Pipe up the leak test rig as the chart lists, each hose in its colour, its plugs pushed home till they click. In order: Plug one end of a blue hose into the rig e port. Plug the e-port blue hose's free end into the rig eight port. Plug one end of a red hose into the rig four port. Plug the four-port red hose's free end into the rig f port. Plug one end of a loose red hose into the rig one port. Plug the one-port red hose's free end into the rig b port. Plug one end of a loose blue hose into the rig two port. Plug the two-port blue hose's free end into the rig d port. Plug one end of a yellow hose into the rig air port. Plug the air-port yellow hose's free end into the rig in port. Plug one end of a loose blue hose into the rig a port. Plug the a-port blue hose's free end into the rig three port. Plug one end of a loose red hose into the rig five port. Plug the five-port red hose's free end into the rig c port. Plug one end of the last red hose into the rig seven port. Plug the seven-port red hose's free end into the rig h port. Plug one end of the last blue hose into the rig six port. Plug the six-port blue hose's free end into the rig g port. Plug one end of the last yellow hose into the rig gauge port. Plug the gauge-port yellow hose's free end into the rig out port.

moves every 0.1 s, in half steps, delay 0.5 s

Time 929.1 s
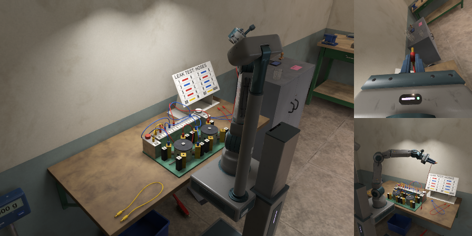C531 R613630686545540580559553440012e585609551

R404582465504496542500
R396578463502494544500
R396576461498494544500
R396576463496494546500
R394578463496496546500
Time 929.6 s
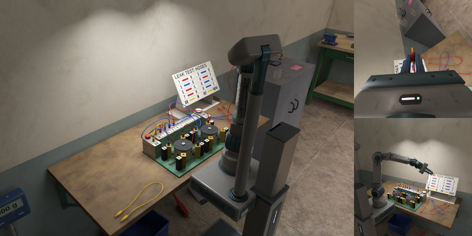C531 R606659681531552579534571439012e584609549

R394578463494498548500
R398574463492498546500
R424556473490498534500
R452538484492498520500
R470526490494498512500
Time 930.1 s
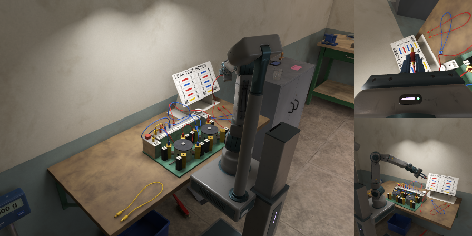C531 R580678672506559581507580441012e580608543

R474522490494498512500
R474520490494498512500e514502512
R474518490494498512500e518502512
R474520490494500514500e522502514
R460526484492498520500e526502518
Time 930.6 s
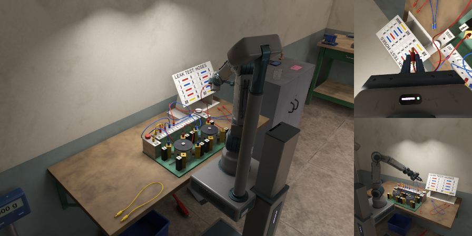C531 R561692665488562577485576436012e580608545

R434542476488500530500e536504534
R410562469480498538500
R392578461470500546500
R388582457464500548500
R394576455460502544500
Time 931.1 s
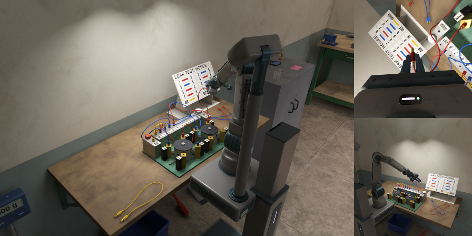C531 R555696662481564575477571433012e582609547

R396574451456502540500
R402574453454502534500
R414574455456502528500
R434570464466502520500
R456564478476500514500
